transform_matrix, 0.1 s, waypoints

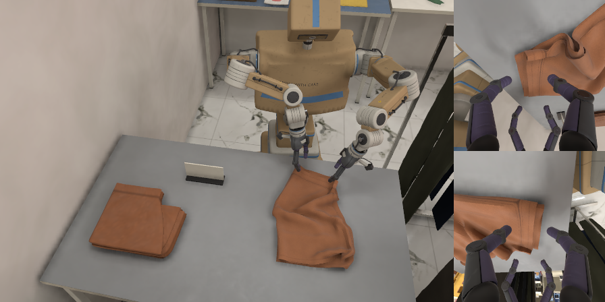R 418 -21 79, 15 21 -97, -90 43 -5, 62, tips 0 -39 146, 0 39 147. L 469 99 77, -10 -31 -94, 90 -43 4, 62, tips 0 40 146, 0 -39 147. Base. Camera 1352 -233 1177, -67 -6 -74, -5 100 -4
right matrix: -0.408 -0.901 0.149 0.418 -0.878 0.432 0.205 -0.021 -0.249 -0.047 -0.967 0.079; gripper: 0.062; thumb: 0.000 -0.039 0.146; index: 0.000 0.039 0.147
left matrix: 0.419 0.902 -0.105 0.469 0.847 -0.430 -0.312 0.099 -0.327 0.042 -0.944 0.077; gripper: 0.062; thumb: 0.000 0.040 0.146; index: 0.000 -0.039 0.147
base: 0.000 0.000 0.000

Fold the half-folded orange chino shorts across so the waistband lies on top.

right matrix: -0.405 -0.904 0.141 0.409 -0.885 0.426 0.190 -0.025 -0.232 -0.047 -0.972 0.069; thumb: 0.000 -0.040 0.146
left matrix: 0.416 0.902 -0.111 0.457 0.835 -0.428 -0.346 0.084 -0.360 0.051 -0.932 0.067; gripper: 0.063; index: 0.000 -0.040 0.147
base: 0.000 0.001 -0.001
